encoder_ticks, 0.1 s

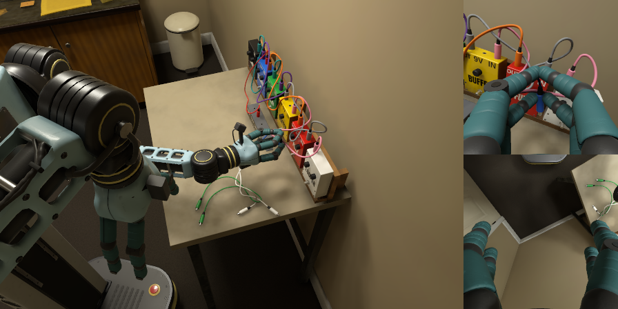R joints 123 21 -92 92 121 -98 -18, 410 -32 445, 0 0 -100, 0 100 0, 112, tips 19 -66 131, 19 66 131, -19 66 131, -19 -66 131. L joints -4 5 1 99 108 42 2, 554 405 170, 76 65 -8, 65 -72 26, 0, tips 19 4 131, 19 -6 132, -19 -11 131, -19 10 131. Torso joints 757. Base. Camera 601 -224 888, -17 60 -78, 97 23 -4
3444,2290,997,3094,3424,929,1847,112,19,-66,131,19,66,131,-19,66,131,-19,-66,131,2005,2100,2058,3171,3272,2520,2070,0,19,4,131,19,-6,132,-19,-11,131,-19,10,131,757,0,0,2048

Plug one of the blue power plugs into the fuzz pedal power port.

3444,2289,997,3093,3424,929,1847,112,19,-66,131,19,66,131,-19,66,131,-19,-66,131,2024,2206,2090,3163,3317,2423,2016,0,19,-13,123,19,20,117,-19,12,119,-19,-13,119,757,0,0,2048
